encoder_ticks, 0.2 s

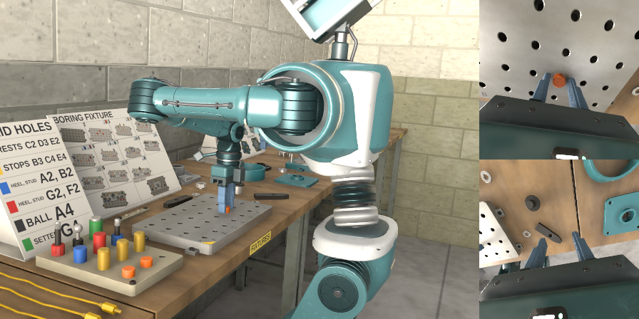R joints 95 84 -89 128 -86 94 -135, 331 -340 166, 0 0 -100, 0 -100 0, 50. L joints 89 13 -108 116 81 -74 105, 301 -3 41, 0 0 -100, 0 -100 0, 34. Torso joints 431. Base. Camera -266 1133 431, 42 -89 -20, -90 -44 6
3130,2998,1031,3504,1069,3122,508,50,3063,2193,815,3370,2969,1209,3238,34,431,0,0,2048

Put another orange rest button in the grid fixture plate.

3130,2998,1031,3504,1069,3122,508,50,3065,2194,817,3371,2972,1207,3237,34,432,0,0,2048
